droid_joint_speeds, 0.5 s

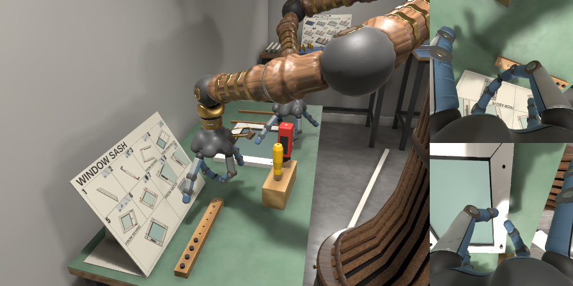R joints 34 78 -122 121 62 -70 -34, 460 -67 50, 0 0 -100, -64 77 0, 24, tips 0 -22 179, 146 0 158, 0 22 179, -146 0 157. L joints 58 81 -109 98 77 -73 15, 661 358 103, 0 0 -100, -88 48 0, 6, tips 0 13 163, 123 0 174, 0 -13 163, -123 0 174. Torso joints 468. Base. Camera 442 1147 653, 23 -86 -46, -97 -23 -6

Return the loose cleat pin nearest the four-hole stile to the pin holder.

[0.00, 0.00, 0.00, 0.00, 0.00, 0.00, 0.00, 0.88, 0.000, 0.000, 0.000, 0.000, 0.000, 0.000, 0.000, 0.000, 0.000, 0.000, 0.000, 0.000, 0.12, -0.06, -0.06, -0.30, 0.03, 0.12, -0.36, 1.00, 0.000, 0.000, 0.000, 0.011, 0.000, -0.007, 0.000, 0.000, 0.000, -0.011, 0.000, -0.007, 0.000, 0.000, 0.000, 0.000]
